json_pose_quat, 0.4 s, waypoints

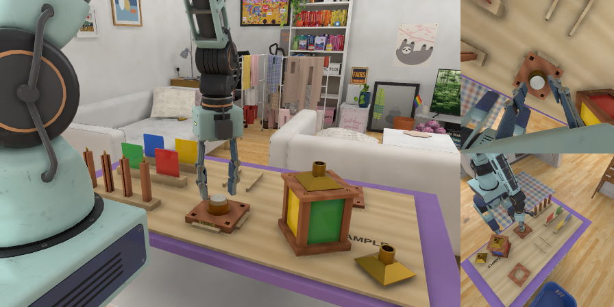R 423 -33 83, 0 0 -100, 71 -70 0, 54. Base. Camera -166 -337 406, 85 40 -34, 42 -91 0
{"arm": {"position": [0.423, -0.033, 0.083], "rotation": [0.001, -0.923, -0.386, 0.000], "gripper": 0.054}, "base": [0.000, 0.000, 0.000]}

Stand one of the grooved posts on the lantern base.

{"arm": {"position": [0.415, 0.008, 0.143], "rotation": [0.000, -0.887, -0.462, -0.003], "gripper": 0.040}}
